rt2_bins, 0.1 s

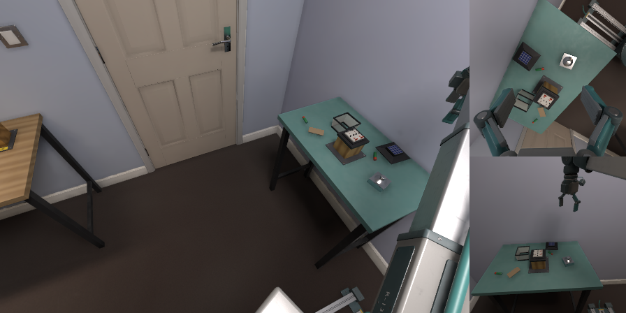R 889 152 365, 10 -7 -99, -97 -23 -8, 96. Base. Camera 7 224 834, 43 45 -78, 72 -69 0

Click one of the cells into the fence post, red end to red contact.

0 128 128 128 128 128 128 0 144 121 140
